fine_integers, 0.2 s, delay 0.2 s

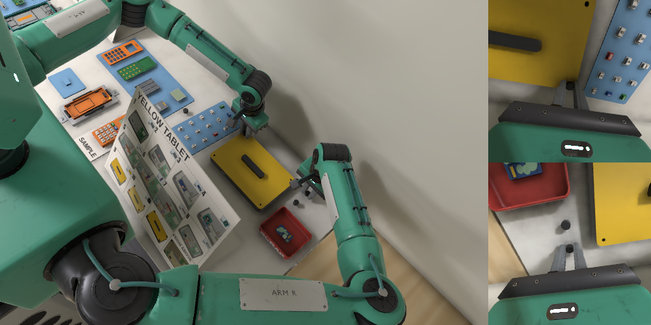R 618 -268 24, -1 0 -100, 0 100 0, 16. L 605 0 38, 0 0 -100, 0 100 0, 16. Base. Camera 113 -390 948, 40 30 -87, 74 -66 11
61781,-26774,2353,-24,-31343,42,1564,60463,-32,3848,57,-31396,7,1567,0,0,0

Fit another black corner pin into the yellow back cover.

61713,-26709,3623,-23,-31340,44,24,60486,-9,3751,56,-31388,-9,3166,-1,7,4
